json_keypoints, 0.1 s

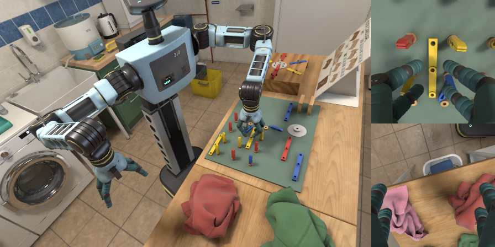R 361 -441 257, 0 0 -100, 0 100 0, 112, tips 19 -66 131, 19 66 131, -19 66 131, -19 -66 131. L 448 93 88, 0 0 -100, -95 -31 0, 24, tips 18 20 131, 19 -20 131, -19 -20 131, -19 20 131. Base. Camera 796 -450 776, -62 40 -68, 67 71 -19
{"right": {"points": [361.0, -441.4, 377.5, 360.9, -507.2, 257.4, 360.8, -375.5, 257.5], "thumb": [18.6, -65.8, 131.2], "index": [18.6, 65.7, 131.2], "middle": [-18.6, 65.7, 131.2], "ring": [-18.6, -65.7, 131.2]}, "left": {"points": [447.8, 93.0, 208.2, 426.9, 86.1, 88.2, 468.3, 99.5, 88.1], "thumb": [18.5, 19.7, 131.4], "index": [18.6, -20.1, 131.3], "middle": [-18.6, -20.4, 131.1], "ring": [-18.6, 20.0, 130.9]}, "base": [0.0, 0.0, 0.000]}

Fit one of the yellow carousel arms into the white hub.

{"right": {"points": [360.9, -441.3, 377.5, 360.9, -507.2, 257.4, 360.8, -375.5, 257.5]}, "left": {"points": [448.6, 92.8, 198.7, 427.4, 86.0, 78.8, 469.1, 99.5, 78.6], "index": [18.6, -20.0, 131.3], "middle": [-18.6, -20.4, 131.0], "ring": [-18.6, 19.9, 130.9]}}
